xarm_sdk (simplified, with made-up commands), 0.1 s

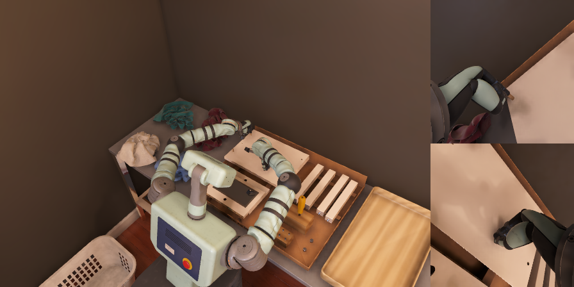R 625 46 81, -25 0 -97, 97 0 -25, 0, tips 11 33 104, 18 39 104, 4 40 105. L 788 260 95, 34 -9 -94, -94 -2 -34, 0, tips 18 -37 67, 15 -39 104, 5 -36 63. Base. Camera -333 -604 1373, 50 52 -69, 65 -75 -9
right.set_servo_cartesian([624.7, 46.5, 80.8, -165.2, -0.1, 90.1])
right.set_gripper_position(0)
right.move_thumb(11.2, 32.9, 103.8)
right.move_index(18.1, 39.2, 104.5)
right.move_middle(3.5, 40.5, 104.7)
left.set_servo_cartesian([788.2, 260.1, 94.8, -160.1, -5.5, -90.8])
left.set_gripper_position(0)
left.move_thumb(18.0, -37.2, 67.4)
left.move_index(14.6, -39.2, 104.2)
left.move_middle(5.4, -36.3, 62.7)
base.move(0.0, 0.0, 0.0)

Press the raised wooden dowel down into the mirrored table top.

right.set_servo_cartesian([626.1, 46.4, 78.2, -165.1, 0.0, 90.1])
right.move_thumb(11.2, 35.3, 103.0)
right.move_index(18.9, 41.7, 104.3)
right.move_middle(3.6, 41.0, 104.4)
left.set_servo_cartesian([789.3, 260.8, 82.4, -160.8, -5.2, -90.7])
left.move_thumb(18.4, -37.7, 67.6)
left.move_index(14.6, -40.3, 104.3)
left.move_middle(5.7, -36.2, 62.5)
base.move(0.1, 0.0, 0.0)
